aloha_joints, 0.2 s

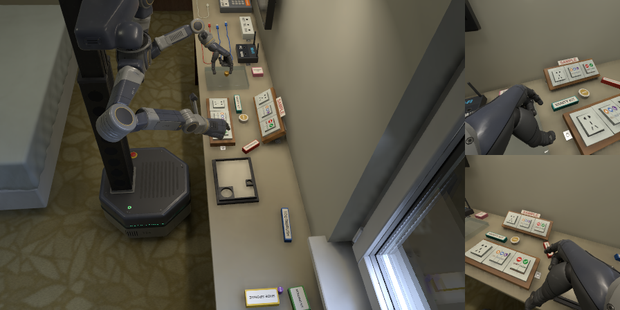R joints 94 84 -131 116 71 -11 34, 364 -241 139, -1 50 -87, 100 1 0, 69, tips 15 -11 124, 15 105 124, 6 43 75, -10 40 66, -21 39 60. L joints 59 -5 -42 110 34 -77 -7, 429 150 125, 0 -53 -85, -100 0 0, 40, tips 15 -9 125, 15 -84 125, 6 -44 74, -10 -40 66, -21 -39 60. Torso joints 627. Base. Camera 255 -1356 1327, 11 63 -77, 99 -10 6
[1.034, -0.092, -0.727, 1.922, 0.592, -1.335, -0.116, 0.42, 0.015, -0.009, 0.125, 0.015, -0.084, 0.125, 0.006, -0.044, 0.074, -0.010, -0.040, 0.066, -0.021, -0.039, 0.060, 1.644, 1.463, -2.291, 2.019, 1.247, -0.195, 0.586, 0.72, 0.015, -0.011, 0.124, 0.015, 0.105, 0.124, 0.006, 0.043, 0.075, -0.010, 0.040, 0.066, -0.021, 0.039, 0.060, 0.627, 0.000, 0.000, 0.000]

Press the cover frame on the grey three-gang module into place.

[1.042, -0.095, -0.733, 1.923, 0.591, -1.336, -0.118, 0.42, 0.015, -0.009, 0.125, 0.015, -0.084, 0.125, 0.006, -0.044, 0.073, -0.010, -0.040, 0.066, -0.021, -0.039, 0.060, 1.490, 1.671, -2.467, 1.991, 1.325, 0.105, 0.695, 0.73, 0.016, -0.011, 0.123, 0.016, 0.105, 0.124, 0.006, 0.043, 0.075, -0.009, 0.040, 0.066, -0.021, 0.039, 0.060, 0.627, 0.000, 0.000, 0.000]
